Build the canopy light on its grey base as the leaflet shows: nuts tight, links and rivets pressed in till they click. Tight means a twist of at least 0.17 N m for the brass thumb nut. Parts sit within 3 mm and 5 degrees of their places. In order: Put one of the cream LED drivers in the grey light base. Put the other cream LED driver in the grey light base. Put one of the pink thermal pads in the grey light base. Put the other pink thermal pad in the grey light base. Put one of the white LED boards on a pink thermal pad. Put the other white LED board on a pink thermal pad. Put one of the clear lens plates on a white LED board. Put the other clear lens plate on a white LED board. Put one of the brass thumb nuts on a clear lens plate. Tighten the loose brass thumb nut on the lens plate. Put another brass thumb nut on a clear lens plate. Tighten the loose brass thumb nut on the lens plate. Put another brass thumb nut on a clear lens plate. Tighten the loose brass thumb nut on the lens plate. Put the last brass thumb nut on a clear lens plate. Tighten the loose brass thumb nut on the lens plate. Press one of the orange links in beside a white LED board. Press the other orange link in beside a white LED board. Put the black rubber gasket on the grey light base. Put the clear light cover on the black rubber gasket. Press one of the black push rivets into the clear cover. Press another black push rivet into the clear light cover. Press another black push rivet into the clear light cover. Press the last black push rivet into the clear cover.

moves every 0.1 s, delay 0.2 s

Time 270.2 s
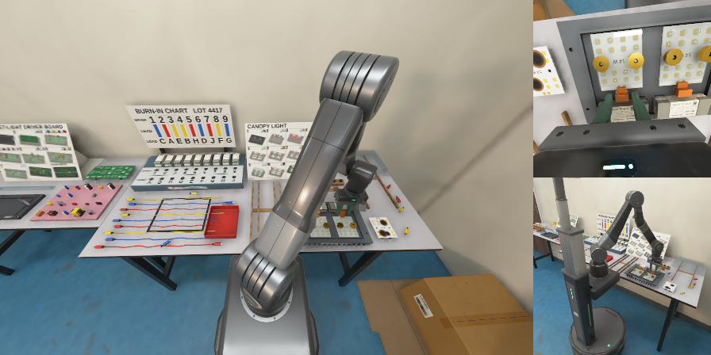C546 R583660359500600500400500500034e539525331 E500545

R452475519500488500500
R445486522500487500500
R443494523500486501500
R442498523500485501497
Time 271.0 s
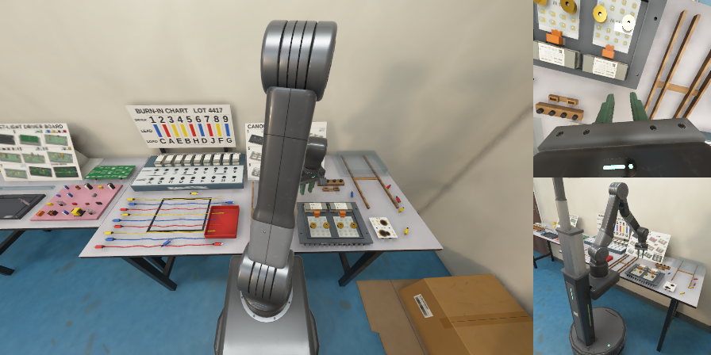C546 R538649377501600500408500461028e510517328 E500545

R438500512501484500500
R438500508501484501500
R438500503500484501500
R437500500500484501500
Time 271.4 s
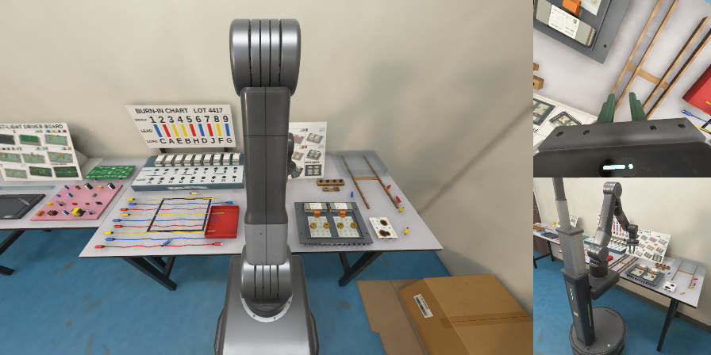C546 R507649383501600500422501438025e498516328 E500545

R437501496500484501500
R438501491500484501497
R439500487500484501500
R440500483500484501500
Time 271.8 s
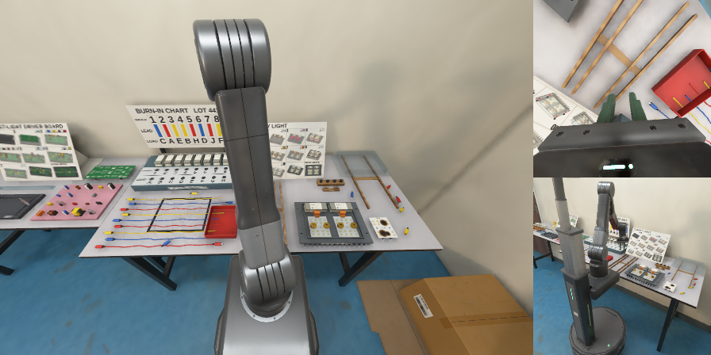C546 R480649380501600500439501421025e486516326 E500545

R442500479500484501500
R443500475499484501500
R444500472499485501500
R445501470500485501500
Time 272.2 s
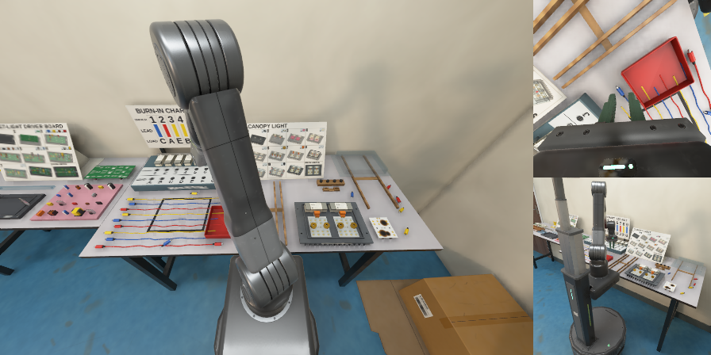C546 R457649372501600500458501409022e475516320 E500545

R447501467500485501500
R449500466500486501500
R450501466499486501500
R451504466499486501500
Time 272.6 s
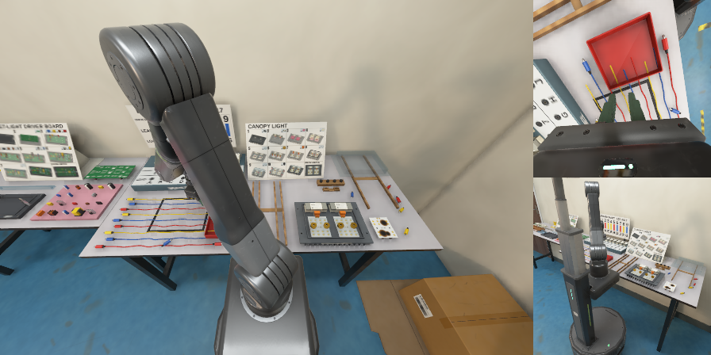C546 R433649358501600501479501402022e466517312 E500545

R454508468499487501500
R458511471500489501500
R471515479500492501500
R484516488499495501500
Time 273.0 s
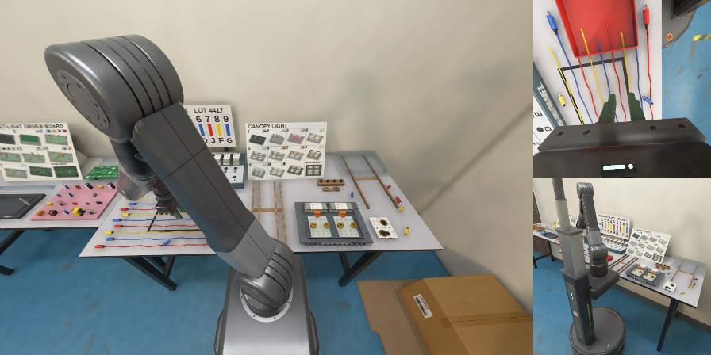C546 R413652344501600501498501400022e455520307 E500545

R494511496
R499504500
hold
hold
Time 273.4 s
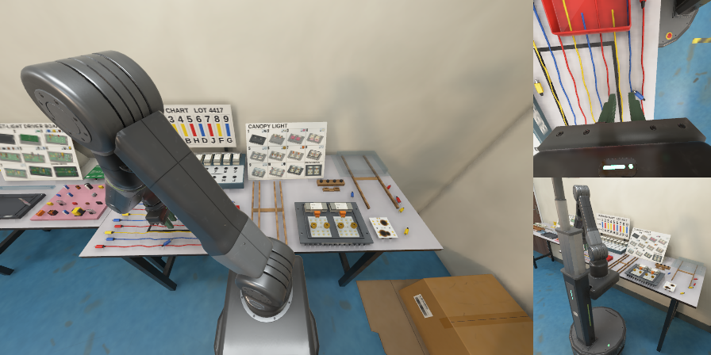C546 R409657341501600500503500400022e450523307 E500545

hold
hold
R502500500
hold
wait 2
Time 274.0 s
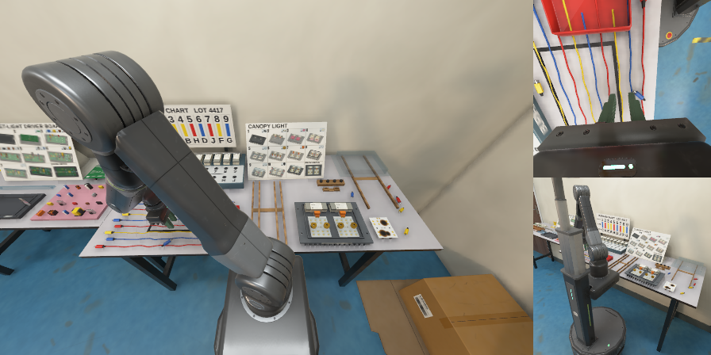C546 R409657341500600500503500400022e450523307 E500545

R499511503
R497524505
R496534506
R496536506500501500500
R498529504
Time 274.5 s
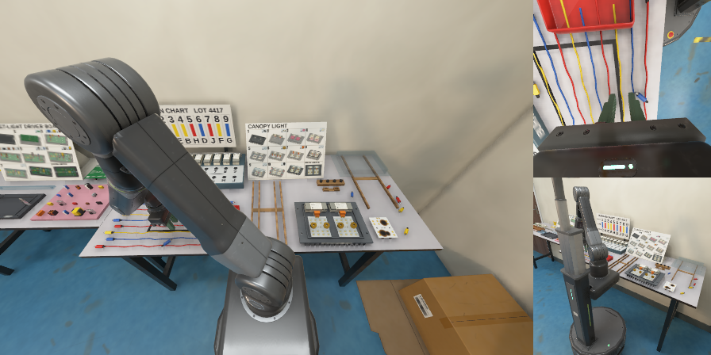C546 R407665343500600500503500400022e442529311 E500545

R499519501
R500509500
hold
hold
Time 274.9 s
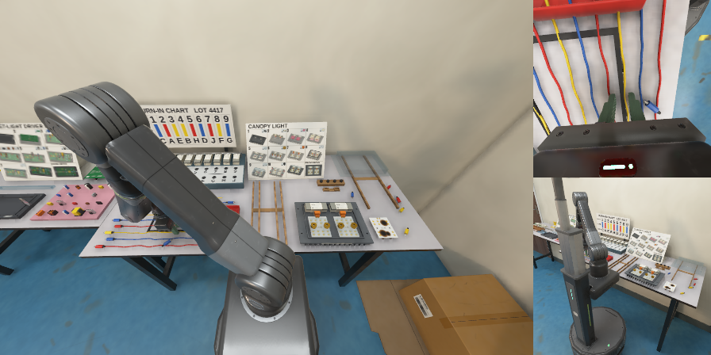C546 R406676344501600500502500400022e435535314 E500545

R501499499500500501478
hold
hold
hold
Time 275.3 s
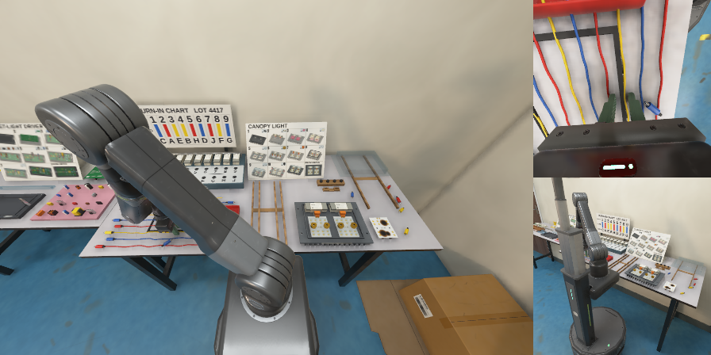C546 R406676344500600500502500400020e436535314 E500545

hold
hold
R501488500
R502475501
R508460503
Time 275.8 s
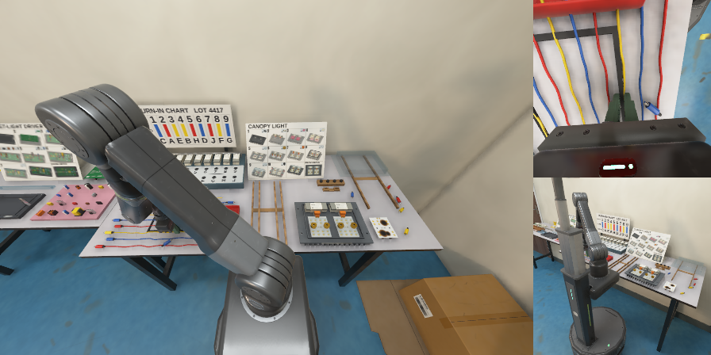C546 R407676344500600500502500400007e437534313 E500545

R515451505
R527452509
R538459514
R547471518
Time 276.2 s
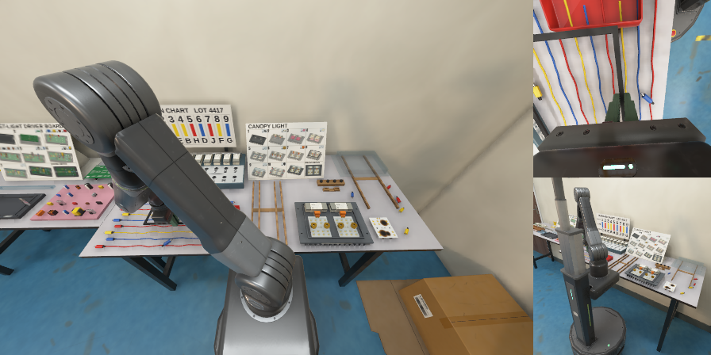C546 R411657346499600500502500400007e454522309 E500545

R553482520
R556491521
R557497522
R557499522500500500500
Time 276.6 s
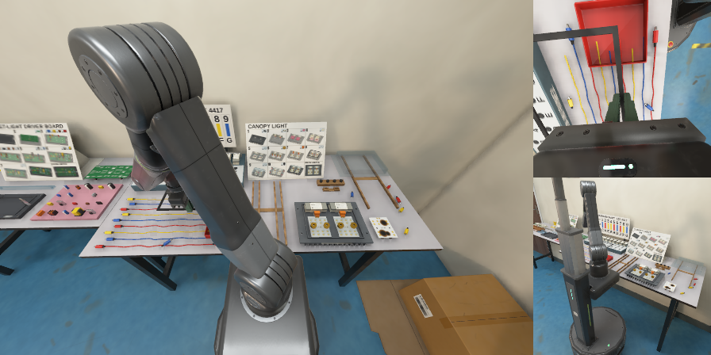C546 R435646355499600499502499400007e470515309 E500545

R557500521
R558500520500501499500
R559500518500501499500
R560500515
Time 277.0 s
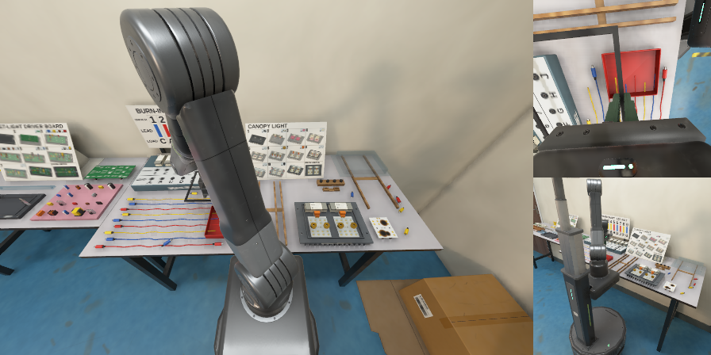C546 R457646363498600499502499400007e481513313 E500545

R560500511500500500500
R560501507
R561501505
R561500501500500499500
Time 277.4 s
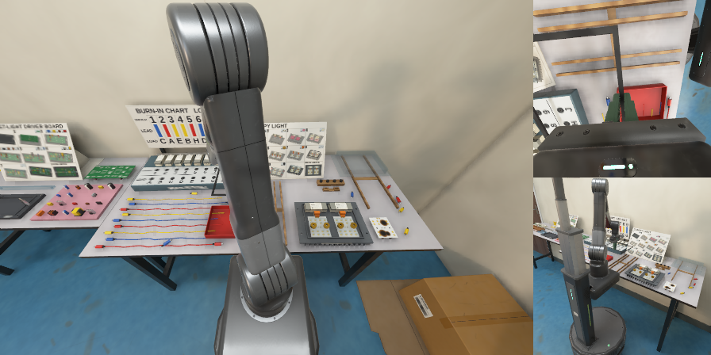C546 R483645369498600498501498400007e491512316 E500545

R561500496
R560500491
R559500486499501499500
R558501481
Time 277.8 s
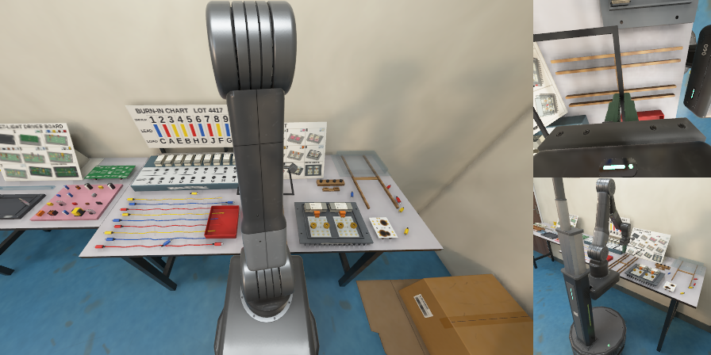C546 R513645368497600498501498400007e500512317 E500545

R557501477
R554500473
R550500471
R539500475499500500500
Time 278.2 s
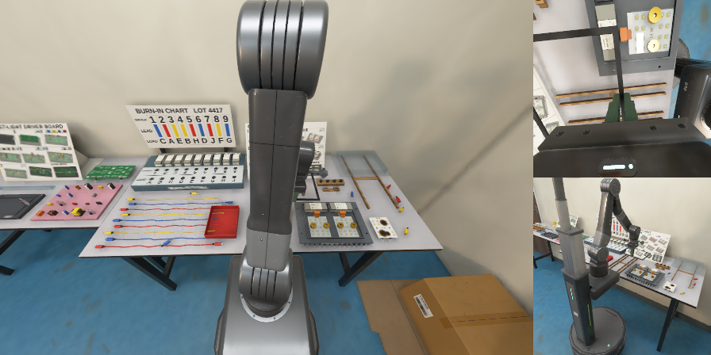C546 R535646360497600497500497400007e510512315 E500545

R528500480
R520501486
R516501488
R521500483
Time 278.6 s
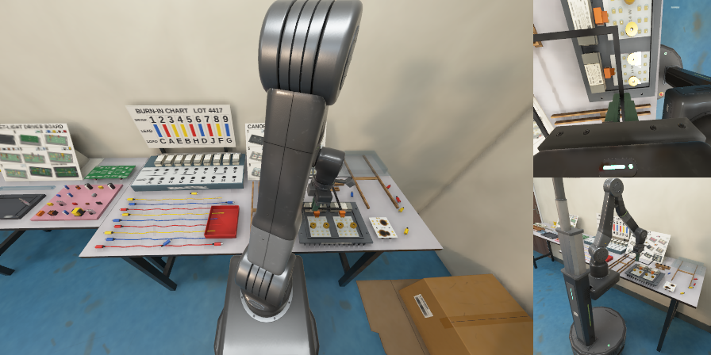C546 R551646349497600496500496400007e516512313 E500545

R528501476
R534503471
R535506470
R530512474
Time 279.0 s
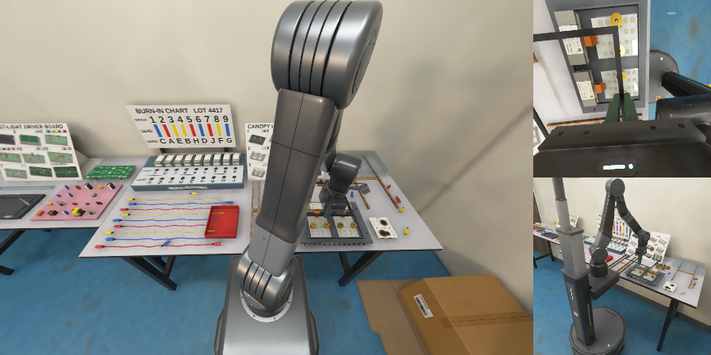C546 R562646341497600496500496400007e522512311 E500545

R523518481499500499500
R512521490
R503521497
R499513500
